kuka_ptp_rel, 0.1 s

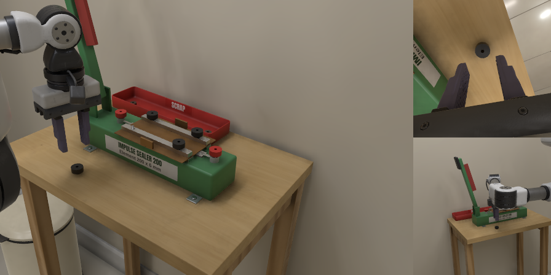R joints -90 92 87 123 86 91 78, 596 191 73, 0 -1 -100, -93 36 0, 36. Torso joints 590. Base. Camera 76 -327 487, 79 36 -49, 43 -90 5

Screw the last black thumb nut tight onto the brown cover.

PTP_REL {A1 0.07, A2 -0.41, A3 1.05, A4 -0.10, A5 0.83, A6 -0.59, A7 -3.60}
